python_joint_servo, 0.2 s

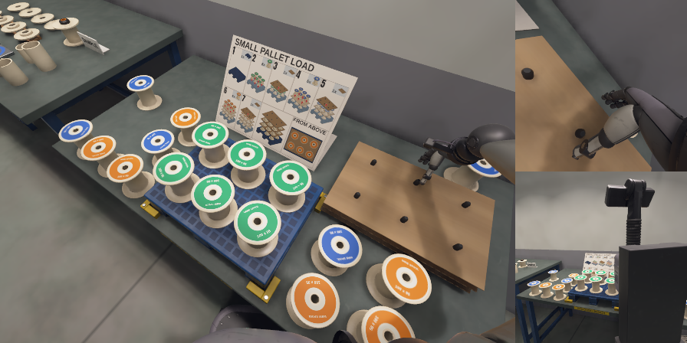R joints 108 69 52 74 -86 -49 31, 534 -436 94, -16 18 -97, 89 -40 -22, 81, tips 12 -12 102, 18 91 103, 3 91 104, -10 92 101. Torso joints 715. Base. Camera 122 2 637, 57 4 -82, 7 -100 0
arm.servo_j([1.891, 1.205, 0.908, 1.284, -1.492, -0.849, 0.545])
arm.gripper.move(0.081)
arm.move_thumb(0.012, -0.012, 0.102)
arm.move_index(0.018, 0.091, 0.103)
arm.move_middle(0.003, 0.091, 0.104)
arm.move_ring(-0.010, 0.092, 0.101)
torso.move(0.715)
base.move(0.000, 0.000, 0.000)

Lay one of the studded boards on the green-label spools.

arm.servo_j([1.846, 1.189, 0.892, 1.269, -1.481, -0.791, 0.548])
arm.move_index(0.017, 0.091, 0.103)
arm.move_middle(0.003, 0.092, 0.104)
